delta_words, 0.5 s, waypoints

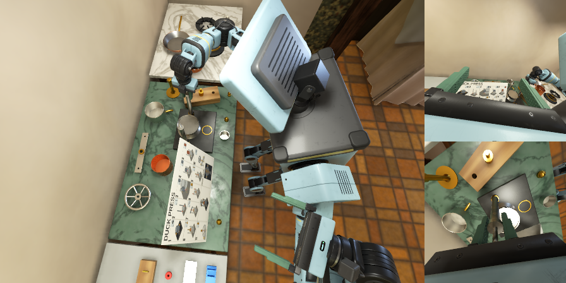R -128 821 583, 0 100 -1, 94 0 -34, 28. L 125 472 -6, -90 15 40, 39 -8 92, 110. Base. Camera 1801, 0 93 37, 100 0 0

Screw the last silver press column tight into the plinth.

R right 1 tipaway 0 open 11 L right 0 B500500500
